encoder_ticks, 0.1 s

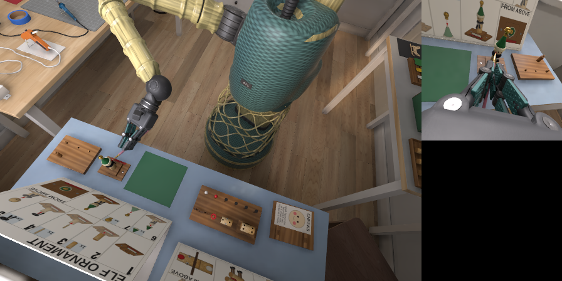R joints 116 49 63 129 37 64 92, 755 -128 72, 84 10 -53, 12 -99 1, 5. Torso joints 408. Base. Camera 825 258 734, -39 -24 -89, -66 75 8
3366,2600,2764,3518,2474,2774,3100,5,408,0,0,2048

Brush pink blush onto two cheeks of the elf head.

3364,2599,2763,3516,2471,2775,3103,0,408,0,0,2048
